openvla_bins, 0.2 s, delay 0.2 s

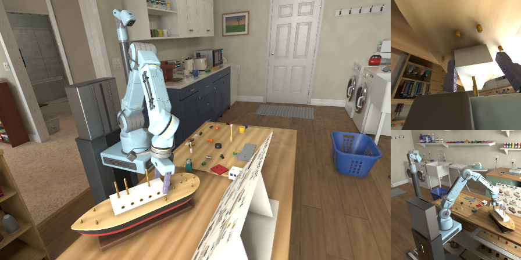R -129 167 741, -15 95 27, 50 31 -81, 63. Base. Camera 1390, -6 -92 -39

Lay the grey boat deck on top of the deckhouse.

138 111 131 129 124 125 224 128 128 128
